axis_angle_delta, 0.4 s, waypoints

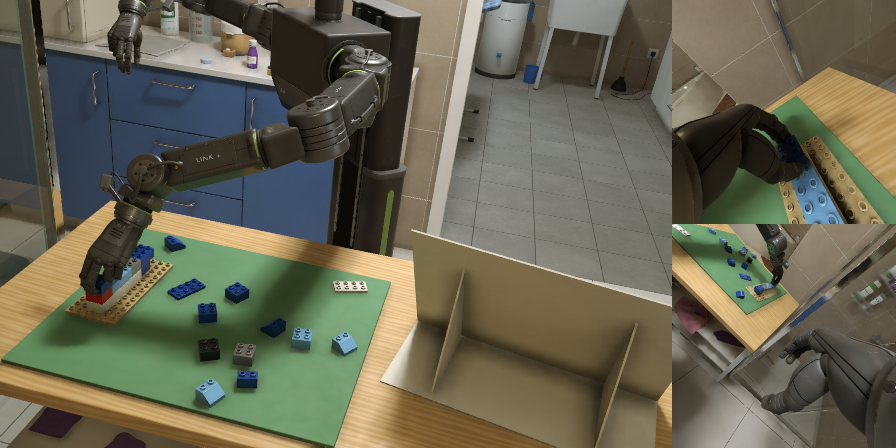R 439 -242 267, 0 0 -100, 61 79 0, 53, tips 13 6 104, 20 72 106, 6 72 105, -8 34 55, -18 33 50. L 667 345 70, 16 -17 -97, -73 -69 0, 30, tips 13 -16 104, 20 -60 105, 6 -59 105, -8 -34 47, -18 -35 43. Base. Camera 863 1365 742, -48 -74 -47, -86 50 9

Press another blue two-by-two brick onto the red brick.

right position: 0.0 0.0 0.0; rotation: -0.03 -0.30 0.95 0.8; gripper: 5.3; thumb: 0.0 0.0 0.0; index: 0.1 0.0 0.0; middle: 0.0 0.1 0.0; ring: 0.0 0.0 0.0; little: 0.0 0.0 0.0
left position: -2.2 3.2 3.1; rotation: 0.21 0.12 -0.97 11.0; gripper: 5.4; thumb: 0.0 1.1 0.0; index: 0.0 -1.2 0.0; middle: 0.0 -1.3 0.0; ring: 0.0 0.0 0.4; little: 0.0 0.1 0.4
base: 0.0 0.0 0.0
